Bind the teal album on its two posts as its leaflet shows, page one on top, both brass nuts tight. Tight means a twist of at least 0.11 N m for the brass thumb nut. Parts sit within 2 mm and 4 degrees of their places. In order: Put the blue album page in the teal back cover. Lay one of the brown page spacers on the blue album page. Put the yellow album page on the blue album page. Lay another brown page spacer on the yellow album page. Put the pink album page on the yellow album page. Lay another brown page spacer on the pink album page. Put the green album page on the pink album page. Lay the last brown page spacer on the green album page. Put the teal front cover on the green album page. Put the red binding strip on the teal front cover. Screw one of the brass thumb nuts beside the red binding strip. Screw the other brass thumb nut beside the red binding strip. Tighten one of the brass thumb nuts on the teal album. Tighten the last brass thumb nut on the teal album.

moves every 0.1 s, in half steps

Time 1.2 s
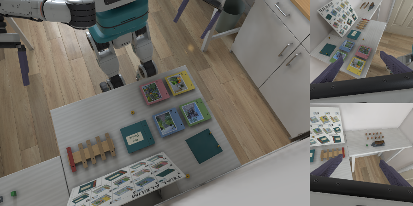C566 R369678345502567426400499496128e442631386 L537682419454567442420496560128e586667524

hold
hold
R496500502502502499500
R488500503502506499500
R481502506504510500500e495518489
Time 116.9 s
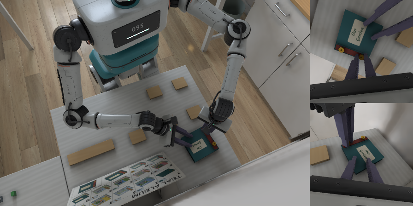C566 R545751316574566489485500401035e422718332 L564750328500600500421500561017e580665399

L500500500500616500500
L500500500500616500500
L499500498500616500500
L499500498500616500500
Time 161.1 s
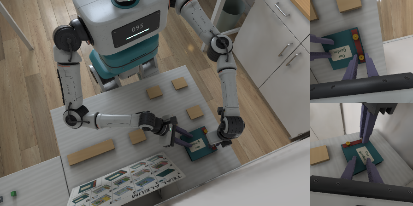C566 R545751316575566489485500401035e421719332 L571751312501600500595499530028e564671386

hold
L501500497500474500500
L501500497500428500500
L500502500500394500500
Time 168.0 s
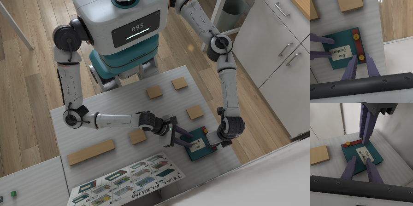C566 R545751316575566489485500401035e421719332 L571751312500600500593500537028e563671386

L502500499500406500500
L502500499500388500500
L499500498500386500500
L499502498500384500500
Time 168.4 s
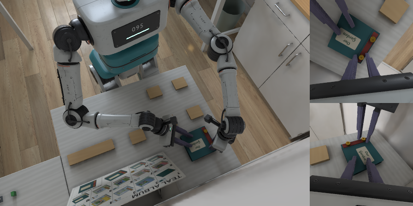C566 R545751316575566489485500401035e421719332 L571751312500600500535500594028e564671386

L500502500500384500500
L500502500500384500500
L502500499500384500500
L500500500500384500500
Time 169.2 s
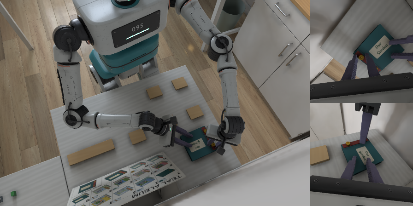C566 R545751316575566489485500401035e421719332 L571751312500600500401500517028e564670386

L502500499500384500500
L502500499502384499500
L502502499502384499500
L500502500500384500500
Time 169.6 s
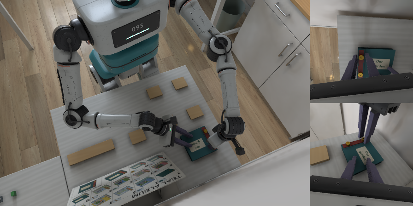C566 R545751316575566489485500401035e421719332 L571751312500600501424500435028e563671385

L500502500499384498500
L502500499499384498500
L500500500500384500500
L500500500500384500500e498490496
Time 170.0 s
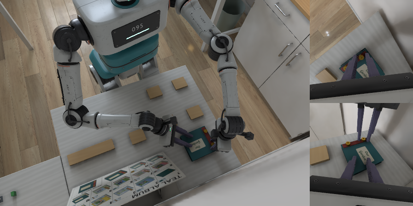C566 R545751316575566489485500401035e421719332 L571751312500600500502500400028e564670386

L500502500500384500500
L499500498500384500500
L500500500501384502500
L500500500500384500500
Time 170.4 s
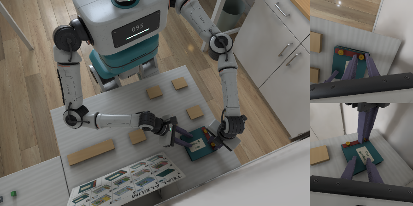C566 R545751316575566489485500401035e421719332 L571751312500600500579500438028e563669385

L502502499502392499500
L502502499500434500500
L500502500500476500500
hold
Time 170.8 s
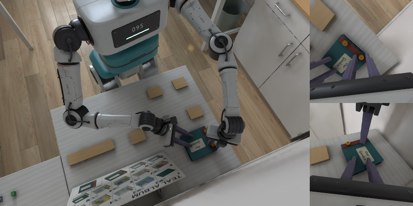C566 R545751316575566489485500401035e421719332 L571751312500600500597500475028e563669385

hold
hold
L500502500501502502472
hold
L500500500500500500500
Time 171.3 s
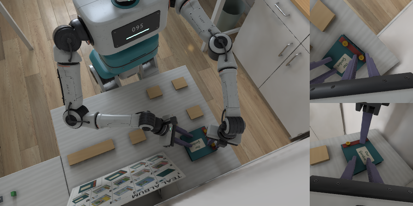C566 R545751316575566489485500401035e421719332 L571751312500600500597500474028e563669385

hold
hold
hold
L502500499500508500500
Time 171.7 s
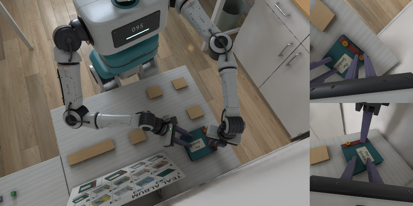C566 R545751316575566489485500401035e421719332 L571751312500600500597500474017e563669385

L502500499500550500500
L502500499500594500500
L502500499500612500500
L502502499500616500500
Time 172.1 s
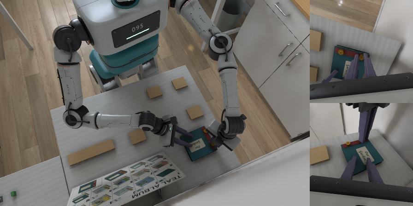C566 R545751316575566489485500401035e421719332 L571751312500600500574500433017e563669385

L502500499500618500500
L502500499500618500500
L499502498500618500500
L500502500501618502500
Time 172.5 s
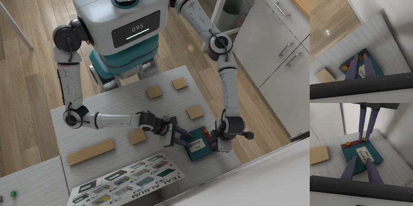C566 R545751316575566489485500401035e422719332 L571751312500600500483500401016e563670385

L500500500501618502500
L500500500500616500500
L500500500500616500500
L500500500501618502500
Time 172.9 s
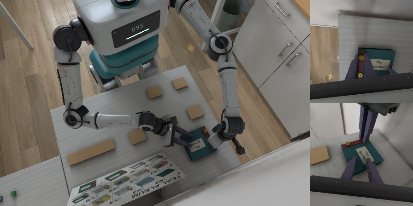C566 R545751316575566489485500401035e422719332 L571751312500600500419500441016e563670386

L500500500501618502500
L500500500500618500500
L500500500500618500500
L502502499501618502500
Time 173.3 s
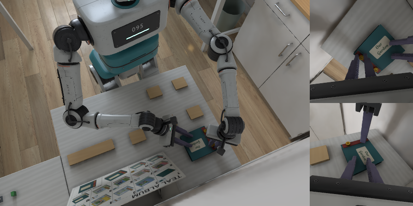C566 R545751316575566489485500401035e422719332 L571751312500600500407500537016e563670386

L502502499501618502500
L502500499500618500500
L502500499500618500500
L502500499500610500500
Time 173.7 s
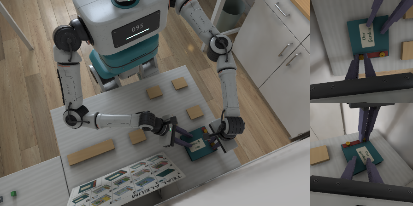C566 R545751316575566489485500401035e421719332 L571751312500600500459500591016e563671385

L500500500500570500500
L500502500500526500500
hold
hold
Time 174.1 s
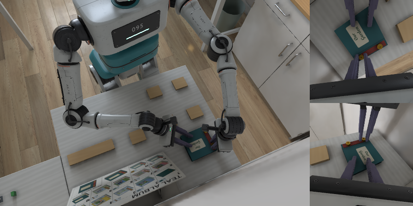C566 R545751316575566489485500401035e422719332 L571751312500600500500500600017e563671386

hold
hold
L500502500501544502500
L500502500501588502500
L498502501500604500500
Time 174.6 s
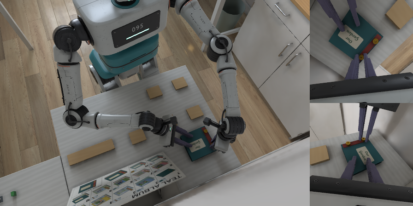C566 R545751316575566489485500401035e421719332 L571751312500600500532500595017e563671386

L500500500500596500500
L502500499500562500500
hold
hold
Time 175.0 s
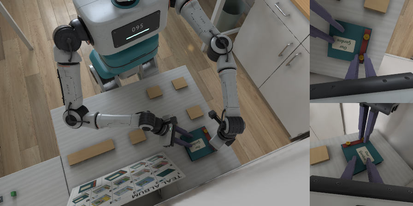C566 R545751316575566489485500401035e421719332 L571751312500600500571500571017e564671386

hold
hold
L500500500500502500523
hold
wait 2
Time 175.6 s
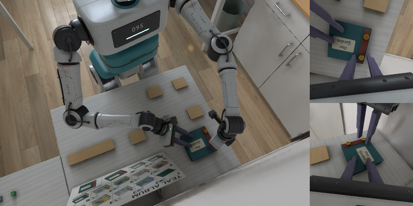C566 R545751316575566489485500401035e422719332 L571751312500600500571500570040e564671386

hold
hold
R498512501
R498502501 L502492499
R494486502500500504535 L503480501500500500530
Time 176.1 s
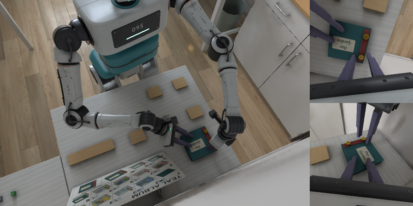C566 R545751316574567489485500401035e422719332 L571750312500600500571500570040e564671386

R483460512500498504500 L503462507494498502500
R469440524501496506500 L505452517486498504500
R450444541501492513500 L511456530479500507500e592464578
R434454554503488516500 L510468539473500509500e594474597
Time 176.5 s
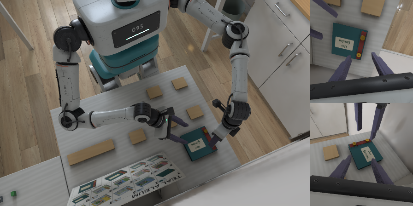C566 R536739323570571492489499401070e419715329 L573741317497599488571511570070e578664397

R429462558503486516500 L510474544470500511500
R434468554503486516500 L510474544470500511500
R452478540501490513500 L510474544470500511500
R469486524501494508500 L511474541470502511500
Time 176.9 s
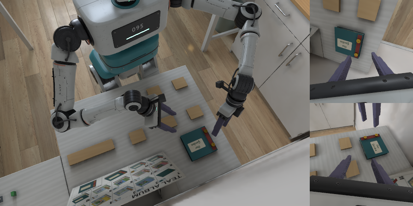C566 R524733333563578498497499400070e414710325 L575734326490593464569532565070e594663421

R484494513 L510478539473502509500
R495498504 L508480534477500508500
L505486522483500505500
L504492514491500504500
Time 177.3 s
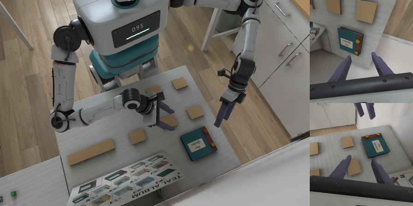C566 R523732334562578499498500400070e413710325 L577731333486586450568545559070e599665439

L501496506
L499498503498500501500
hold
hold
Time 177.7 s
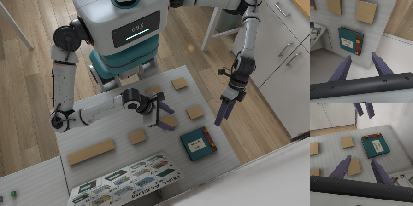C566 R523732334562579499498500400070e413710325 L577730333486585449567546558070e599665441

hold
hold
hold
hold
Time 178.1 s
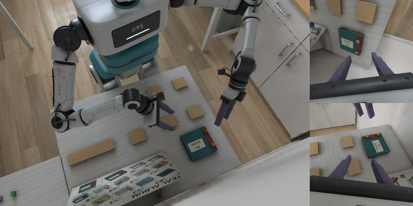C566 R523732334562579499498500400070e413710325 L577730333486585449567546558070e599665441

hold
hold
hold
hold
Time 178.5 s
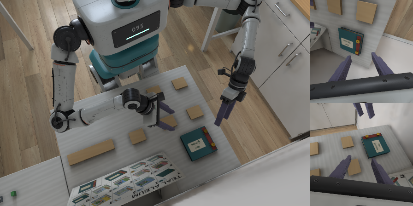C566 R523732334562579499498500400070e413710325 L577730333486585449567546558070e599665441

done
